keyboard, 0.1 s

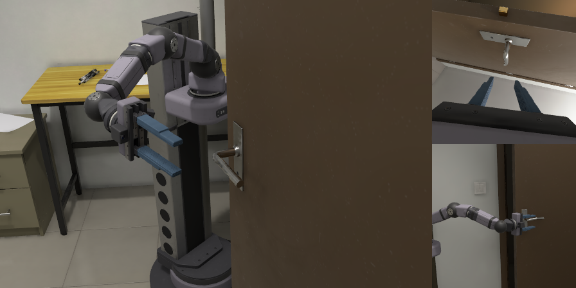R -100 453 829, 69 11 -72, 10 -99 -6, 60. Camera 1487, -2 46 89, 100 3 0

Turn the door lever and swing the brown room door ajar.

-
